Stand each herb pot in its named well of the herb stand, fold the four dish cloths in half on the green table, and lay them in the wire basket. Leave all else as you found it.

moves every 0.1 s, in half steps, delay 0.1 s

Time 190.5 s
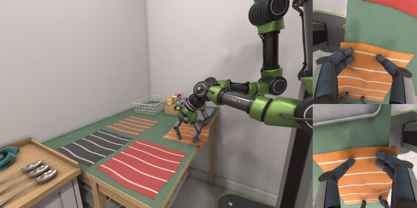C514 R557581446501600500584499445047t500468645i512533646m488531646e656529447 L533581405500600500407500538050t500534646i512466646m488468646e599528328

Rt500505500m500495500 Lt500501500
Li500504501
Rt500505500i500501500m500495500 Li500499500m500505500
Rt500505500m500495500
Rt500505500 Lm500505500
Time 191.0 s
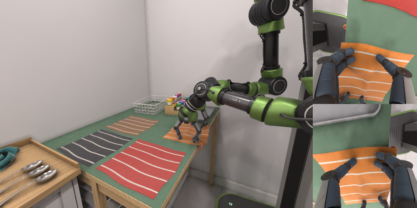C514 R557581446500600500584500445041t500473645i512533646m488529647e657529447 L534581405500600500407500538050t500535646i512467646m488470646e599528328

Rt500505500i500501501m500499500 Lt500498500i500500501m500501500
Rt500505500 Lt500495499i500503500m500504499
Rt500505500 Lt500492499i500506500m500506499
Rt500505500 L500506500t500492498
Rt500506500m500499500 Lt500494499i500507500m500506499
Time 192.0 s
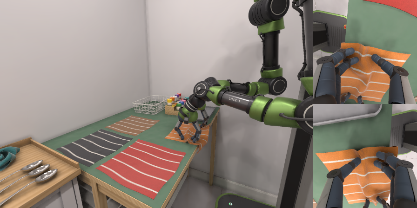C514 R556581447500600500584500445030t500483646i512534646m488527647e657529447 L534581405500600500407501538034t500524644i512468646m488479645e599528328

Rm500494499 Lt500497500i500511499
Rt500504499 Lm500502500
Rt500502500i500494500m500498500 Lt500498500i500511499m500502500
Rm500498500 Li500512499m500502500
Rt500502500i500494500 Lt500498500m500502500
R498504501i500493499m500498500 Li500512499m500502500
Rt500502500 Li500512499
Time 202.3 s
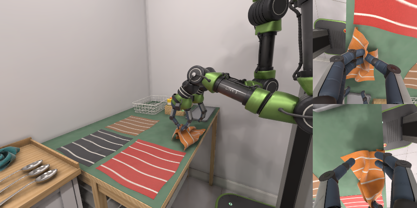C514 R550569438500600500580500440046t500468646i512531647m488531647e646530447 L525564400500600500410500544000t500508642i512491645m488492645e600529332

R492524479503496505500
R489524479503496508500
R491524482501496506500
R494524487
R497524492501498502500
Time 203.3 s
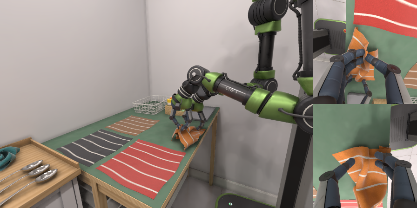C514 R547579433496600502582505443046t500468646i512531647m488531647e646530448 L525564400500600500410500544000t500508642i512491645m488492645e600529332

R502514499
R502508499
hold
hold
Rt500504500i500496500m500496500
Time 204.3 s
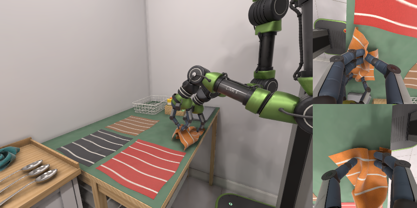C514 R548581433496600502582504443037t500474646i512529646m488528646e646530448 L525564399500600500410500544000t500508642i512491645m488492645e600529332

Rt500505500m500496500
Rt500505500i500500501m500496500
Rt500505500m500496500
Rt500505500m500496500
Rt500505500m500496500
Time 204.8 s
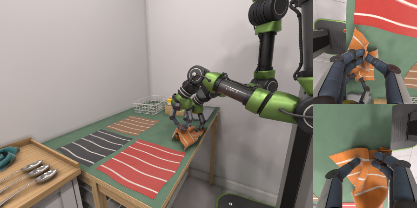C514 R548581433496600502582504443027t500482646i512529646m488523646e646530448 L525564399500600500410500544000t500508642i512491645m488492645e600529332

Rt500505500m500496500
Rt500505500m500496500
Rt500505500m500496500
Rt500505500m500496501
Rt500505500m500496500
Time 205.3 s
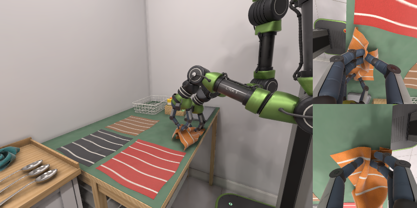C514 R547581433496600502582504443018t500489646i512529647m488517646e646530448 L525564399500600500410500544000t500508642i512491645m488492645e600529332

Rt500505500m500496500
Rt500505500m500495500
Rt500506500m500495500
Rt500506500i500499500m500495500
Rt500505499i500499500m500494500
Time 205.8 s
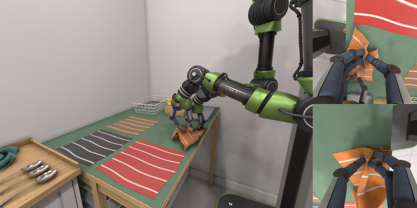C514 R547581433496600502582505443010t500494646i512530647m488512647e646530448 L525564400500600500410500544000t500508642i512491645m488492645e600529332

Rt500502499i500499500m500494500
Ri500499500m500493499
Rm500492499
Rm500492499
Rt500506498i500498500m500495498
Rt500510496i500495499m500493496
Rt500512495i500494499m500491496
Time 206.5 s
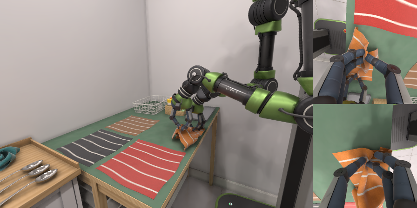C514 R547581433495600502582505443008t500494647i512530647m488508648e646530448 L525564399500600500410500544000t500508642i512491645m488492645e600529332

Rm500491496
hold
Ri500496499
Rm500490496
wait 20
R502502499t500515492i500494499m500486494
R502500499t500522487i500489497m500481491
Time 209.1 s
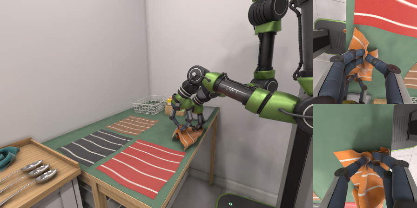C514 R547581433495600502582505443004t500496646i512524645m488509648e646530448 L525564400500600500410500544000t500508642i512491645m488492645e600529332

Rt500523487i500488497m500480491
Rt500522487m500479490
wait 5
R504492502 L502498499
R505486504 L499496498
R505478508 L499492498
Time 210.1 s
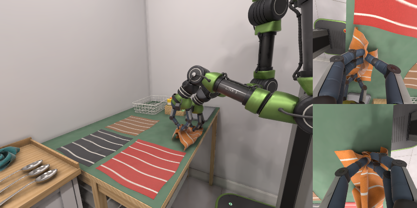C514 R547581433495600502582505443000t500498645i512520645m488509648e646530448 L525564400500600500410500544000t500508642i512491645m488492645e600529332

R504474510 L499492498
R505470511 L500490500
R505468511 L500492500
R505470511 L500490500
R504468514 L501490502
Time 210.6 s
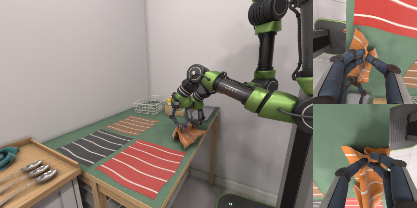C514 R548575435495600502582505443000t500498645i512519645m488509648e647530448 L525563399500600500410500544000t500508642i512491645m488492645e600529332

R503466517 L502486503
R503460519499500498500 L503480508500498500500
R503454524 L506474513500496500500
R502446529498500497500 L506468517500494500500
R504442533 L507464522500492500500
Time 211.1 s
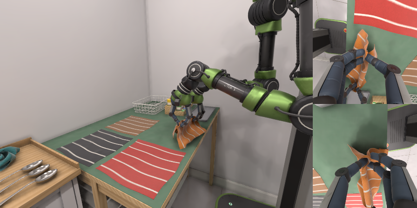C514 R548568438496600502582504443000t500498645i512519645m488509648e647530447 L525560401500600500410500543000t500508642i512491645m488492645e598529334

R502442534500500496500 L508464524500492500500
R502442534 L508464524500492500500
R502442534500500496500 L509464522500494500500
R502442534 L508464521500494500500
R503446531 L507464519500494500500
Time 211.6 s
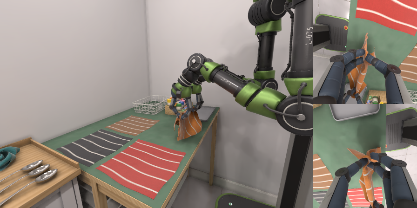C514 R549556446498600501582502443000t500498645i512519645m488509648e644531446 L526553405500600500407500538000t500508642i512491645m488492645e593530337

R502454525499500498500 L507472515499494498500
R502466518 L505478511
R502482511 L504488507500498500500
hold
hold
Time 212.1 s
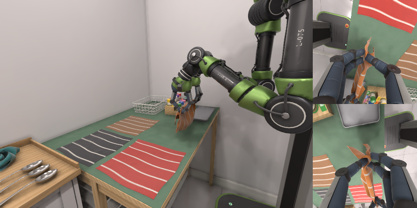C514 R549547451500600500582500443000t500499645i512519645m488509648e640531445 L527547409500600500406500535000t500508642i512491645m488492645e590531341

R502498499
hold
hold
hold
hold
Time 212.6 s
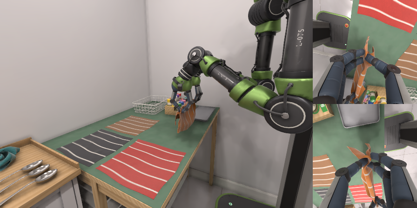C514 R549547451500600500582500443000t500499645i512519645m488509648e640531445 L527547409500600500406500535000t500508642i512491645m488492645e590531341

hold
hold
hold
hold
hold
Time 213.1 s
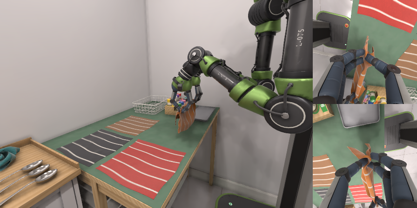C514 R549547451500600500582500443000t500499645i512519645m488509648e640531445 L527547409500600500406500535000t500508642i512491645m488492645e590531341

hold
hold
hold
hold
R503490501 L502490499
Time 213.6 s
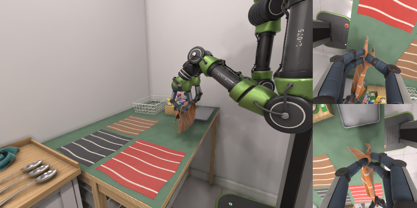C514 R549547451500600500582500443000t500499645i512519645m488509648e640531445 L527547409500600500406500535000t500508642i512491645m488492645e590531341

R500484500 L499484498
R490488506498500497500 L489490505498500497500
R479502511497500492500 L479502511496500493500
R468520517495500489500 L467520516495500492500
R463530521495500489500 L462530519495500489500
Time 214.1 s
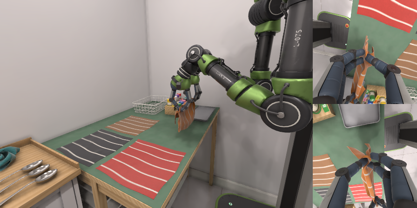C514 R547545451502600499582498443000t500499645i512519645m488509648e636531445 L526546409501600499406502535000t500508642i512491645m488492645e588531344

R462536522495500489500 L461536520495500489500
R462538522494502490500 L461536520495500489500
R461538520494500490500 L461538520494500490500
R461538520494500490500 L461538520494500490500
R459538521495500489500 L461538520494500490500
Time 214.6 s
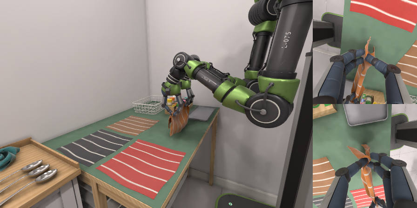C514 R539553456510599495581489443000t500499645i512519645m488509648e627530445 L517553414510599495407511535000t500508642i512491645m488492645e581531352

R460538523496500490500 L459538521495500489500
R459538521496500490500 L461538520495500489500
R461538520494500490500 L461538520495500489500
R461538520494500490500 L460538518494500490500
R462538522494500490500 L459538521495500492500
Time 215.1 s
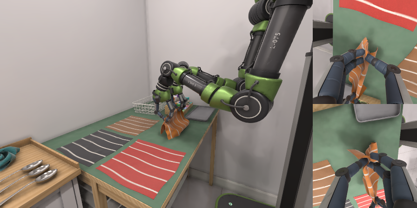C514 R530561460518598491580480443000t500499645i512519645m488509648e616529447 L509561418518598491408520534000t500508642i512491645m488492645e573529359

R460538523495500489500 L459538521495500492500
R460538523495500489500 L461538520494498490500
R461538520495500489500 L461538520495498489500
R461538520495500492500 L461538520495500489500
R461538520495500492500 L461538520496500490500
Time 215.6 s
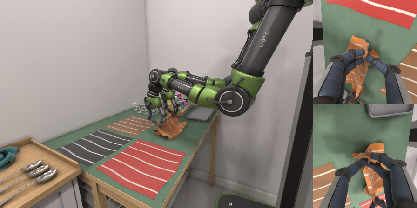C514 R522570465527595487578470445000t500499645i512519645m488509648e605525449 L500570423526596486410529532000t500508642i512491645m488492645e564526367

R463536521495500492500 L462536519495500492500
R468530517495500492500 L467530516496500493500
R477522512 L477522512497500495500
R488512507 L487512506498500497500
R497504502
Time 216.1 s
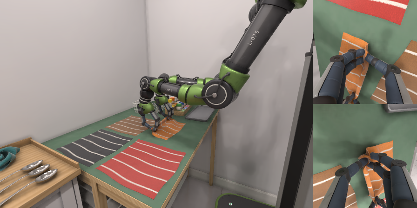C514 R514577469533593483576463446000t500499645i512519645m488509648e594521452 L492577426533593483412536531000t500508642i512491645m488492645e555522373

R500500500500500500500
R502498499
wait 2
Rt500516490i500494498m500482492 Lt500494498i500505498m500508497
Rt500498497i500501500m500497496 Lt500505501i500495500m500496500
Rt500481500i500508502m500514499 Lt500518503i500483502m500483501
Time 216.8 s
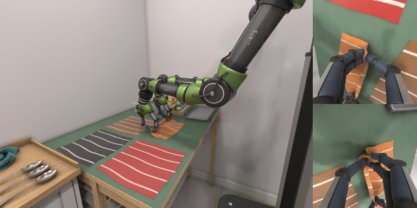C514 R513578469533593483575463446000t500499645i512519645m488509648e593520453 L492578427533593483413537531000t500508642i512491645m488492645e554521374

Rt500476501i500511502m500521499 Lt500522503i500479502m500479501
Rt500474502m500522501 Lt500518502m500481501
Rt500483501m500512500 Lm500490500
Rt500492500i500502500
Li500499500
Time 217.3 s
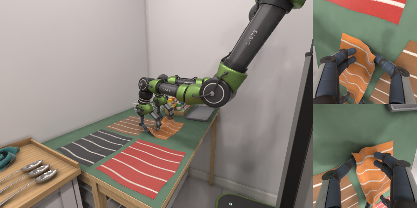C514 R513578469533593483575463446041t500472646i512529647m488529647e593520453 L492578427533593483413537531042t500530645i512471647m488471647e554521374

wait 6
R502498499501500502500 L502496499501500502500
R502496499502500503500 L502496499502500503500
R502494499504500507500 L502492499505500508500
R502488499506500513500 L502490499507502512500
R503484498510498520500 L502484499510502520500
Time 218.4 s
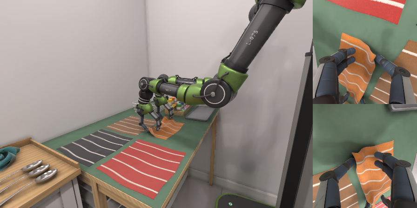C514 R513577469532593484576464446044t500469645i512530647m488530647e594521452 L492577427532593484412535531044t500531645i512470647m488470646e555521373

R502478496512498526500 L501480497513502525500
R504476495515496528500 L501476497516500530500
R502474496515496531500 L501474497516500530500
R502476496515496531500 L502476499515502528500
R501480497513498528500 L500480500512502526500
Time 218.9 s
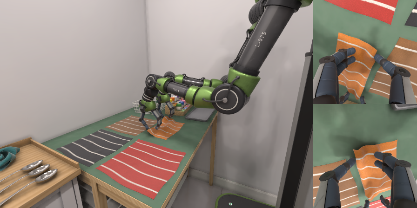C514 R513573469515599492582483445044t500469645i512530647m488530646e604525450 L491574427515599493408516535044t500531645i512470647m488470646e563526367

R501484497510498520500 L502484499511502521500
R502488499509500514500 L501488497507500515500
R503494498505500508500 L502492499505500508500
R502496499
hold
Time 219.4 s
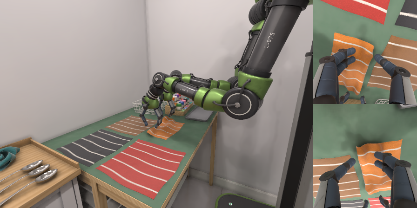C514 R513570469501600500584499445044t500469645i512530647m488530646e612528448 L491570427501600500407501536044t500531645i512470647m488470646e569528362

hold
R500506500499500498500t500502500i500499500m500499500 L497504502499500498500t500498500i500502500m500501500
R498512501498500497500t500506499i500495499m500496499 L493512504498500497500t500494499i500505499m500504500
R497520502497500495500t500502500i500498500m500498500 L489520509497500495500t500498500i500502500m500501500
R495524503496500493500t500506498i500495499m500495499 L489526509497500495500t500494499i500505499m500505499
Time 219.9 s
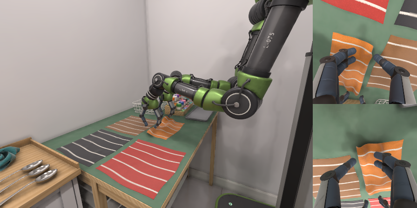C514 R513572469501600499584499445039t500472645i512528646m488528646e612528448 L490572427501600499407501536039t500528645i512473646m488472646e569528363

R497524502t500498501i500501501m500500501 L491526508497500495500t500502500i500499500m500499500
R497522502498500497500 L493524507m500499500
R500522500t500497501 L498520504t500503501
R502520499i500501500 L501520502
R502520499 L502518499500500500500
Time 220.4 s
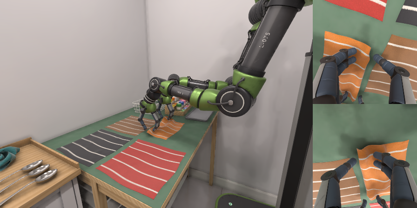C514 R512577469504600498583495445040t500471646i512528647m488528647e609527448 L488577429504600498407505536040t500529645i512473646m488472646e566527365

R502518499 L502520499
R502518499 L502518499
R502516499 L500516500
L502510499
hold
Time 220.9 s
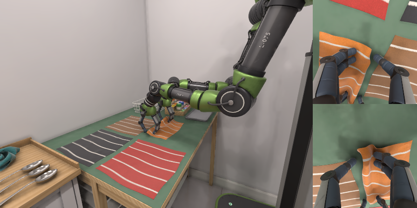C514 R512581469504600498583495445040t500471646i512528647m488528647e610527448 L488581429504600498407505536039t500528645i512473646m488472646e566527365

Lt500501500
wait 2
Rm500500499
Rt500505500i500495500m500494500 Lt500496500i500504500m500504500
hold
Rt500505500m500495500 Li500504500
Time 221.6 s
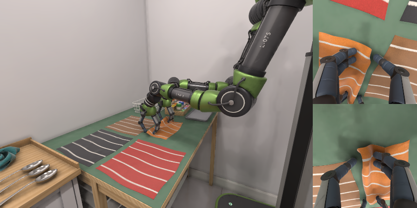C514 R512581469504600498583495445034t500474646i512526647m488525647e610527448 L488581429504600498407504536036t500528645i512475646m488474646e566527365

Rt500505500i500495500m500494500 Lt500495500i500504500m500504500
Rt500505500i500495500m500494500 Li500504500m500504500
Rt500505500i500495500 Lt500495500i500504500
Rt500505500i500494500m500494500 Lt500495500i500504500m500504500
Rt500505500i500494500m500494500 Lt500495500i500504500m500504500
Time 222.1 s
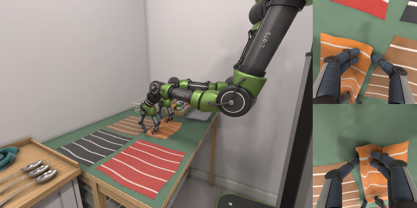C514 R512581469505600498583495445024t500480645i512524647m488519647e610527448 L488581429504600498407504536029t500524646i512480646m488478646e566527365

Rt500505500i500494500m500494500 Lt500495500i500504500
Rt500505500i500493499m500494499 Lt500494500i500504501m500504501
Rt500505500i500498499m500493499 Lt500494500i500504501m500504501
Rt500505500m500494499 Lt500494499i500505500m500504500
Rt500505500m500495500 Lt500494500i500506500m500506500
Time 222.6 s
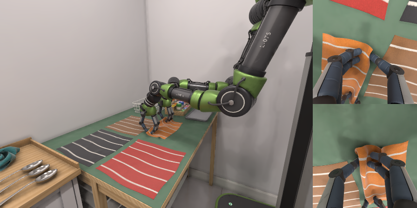C514 R512581469505600497583495445011t500488646i512521647m488511647e609527448 L488581429504600498407504536018t500519646i512485647m488482647e566527365

Rt500505500m500495500 Lt500494500i500506500m500506500
Rt500505500m500495500 Lt500495500i500506500m500503500
Rt500505500m500494500 Lt500494499i500507499m500500499
Rt500506500m500498499 Lt500494499i500508498
Rt500503499m500496499 Lt500494500i500504499
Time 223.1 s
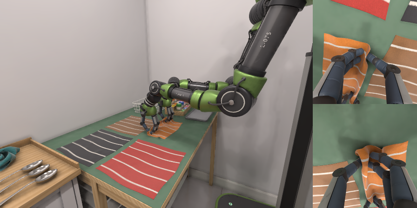C514 R512581469504600498583495445005t500493647i512521647m488509648e609527448 L488581429504600498407505536008t500511645i512490648m488483647e565527365

Rt500511494i500492498m500489495 Lt500495500
Rt500519489i500485495m500481492 Lt500495500
Rt500523485i500481493m500477489 Lt500494499
Rt500521487i500486495 Lt500497499
R501504502 Lt500490495i500511495m500507498
Lt500482490i500518492m500514495
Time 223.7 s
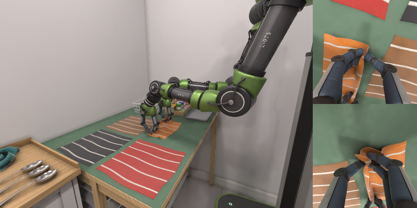C514 R512581469504600497583495445000t500498644i512513644m488509648e609527448 L488581429504600498407505536005t500507646i512489648m488482647e565527365

Lt500477486i500523489m500519493
hold
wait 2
R503496501 L502496499
R504486500 L503486498
R508474497 L507474496
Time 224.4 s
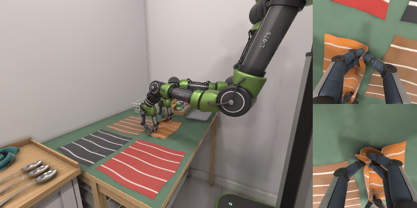C514 R512581469504600497583495445000t500498644i512513644m488509648e609527448 L488581429504600498407505536000t500504644i512491647m488486646e565527365

R510464496 L508464495
R513458494 L512458493
R515456493 L515456490
R521454492 L520454490
R524450490 L525450487
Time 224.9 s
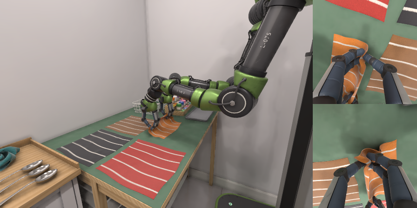C514 R513574468504600498583495445000t500498644i512512644m488509648e611527448 L490574428504600498407505536000t500504644i512491647m488487646e567527364

R533444484 L536444482
R541438479 L544438477
R549436476 L551436473
R552434474 L553434471
R554438473 L557438471
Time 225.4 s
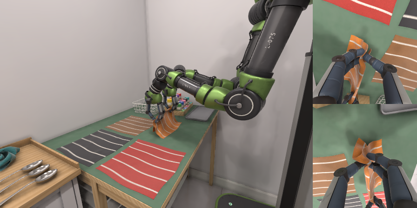C514 R520562465504600498583495445000t500498644i512512644m488509648e615529447 L497562425504600498407504536000t500504644i512491647m488487646e571529361

R554440473 L557440471
R554448473 L559448470
R554456473 L556454469500500500500
R556464472501502502500 L557464471501500502500
R556470472 L557470471502498503500
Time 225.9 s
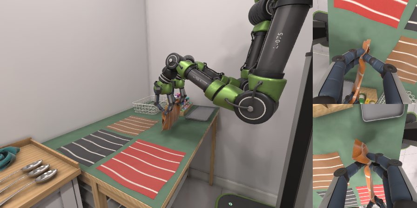C514 R532550459504600498583496445000t500498644i512512644m488509648e624530445 L510550418504600498407504536000t500504644i512491647m488487646e578530355

R556476472502504503500 L559476470
R556480472 L561480469502498503500
R557484471502504503500 L560482467
R556484472502502503500 L559484470502498503500
R546488478 L548488475
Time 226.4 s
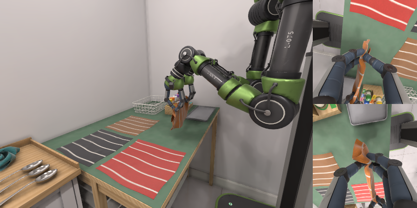C514 R542545453502600499582498443000t500498644i512512644m488509648e632531445 L521545412501600500406501535000t500504644i512491647m488487646e585531348

R533490484501502502500 L536492482
R519494493 L519496488
L508498495500500500500
hold
hold
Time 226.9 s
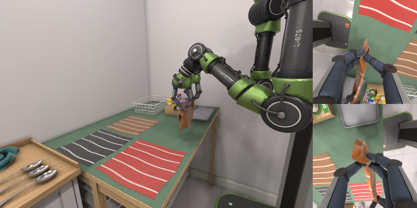C514 R549543450500600500582500442000t500498644i512512644m488509648e638531445 L528544409500600500406500534000t500504644i512491647m488487646e589531343

L502498499
hold
hold
R502500499
hold
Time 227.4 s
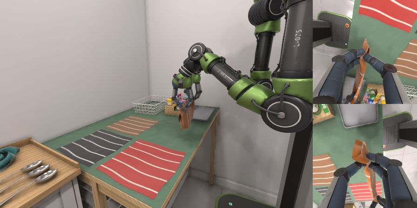C514 R549543450500600500582500442000t500498644i512512644m488509648e638531445 L528544409500600500406500534000t500504644i512491647m488487646e589531343

hold
hold
hold
hold
hold
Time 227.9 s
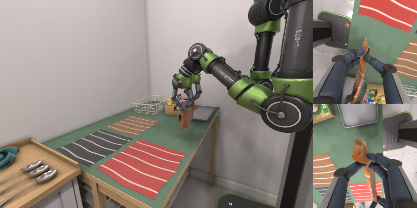C514 R549544450500600500582500442000t500498644i512512644m488509648e638531445 L528544409500600500406500534000t500504644i512491647m488487646e589531343

hold
hold
hold
hold
hold
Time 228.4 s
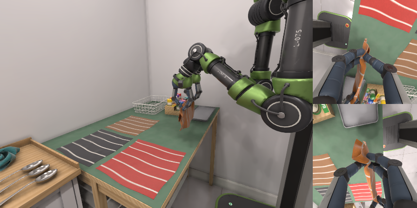C514 R549544450500600500582500442000t500498644i512512644m488509648e638531445 L528544409500600500406500534000t500504644i512491647m488487646e589531343

R500504500499500498500 L500504500499500498500
R498510501497500495500 L498510501497500495500
R495522503494500487500 L495522503493500488500
R492534505490500480500 L490534504490500480500
R486544509487500475500 L485544507487500475500
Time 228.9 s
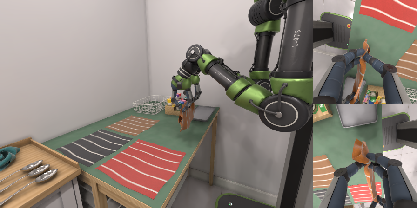C514 R548546450505600498582495442000t500498644i512512644m488509648e636531445 L527546409504600498406505534000t500504644i512491647m488487646e588531344

R481552512485500472500 L479552508486500471500
R475552513486500474500 L474552514486500474500
R470550516489500479500 L467550516489500479500
R462546522492500484500 L462546519492500484500
R456546523495500489500 L457544522495500489500
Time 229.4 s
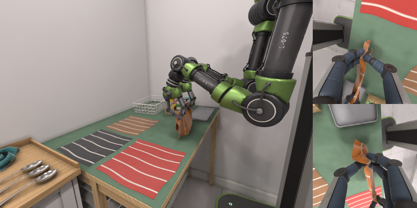C514 R544557453523597488579474444000t500498644i512512644m488509648e626530445 L522557412523597488409525533000t500504644i512491647m488487646e580531352

R450544526495500492500 L451544524496500490500
R450544526495500492500 L448544526495500492500
R449544527495500492500 L448544526495500492500
R449544527495500489500 L448542526495500492500
R449544527496500490500 L448542526496500490500
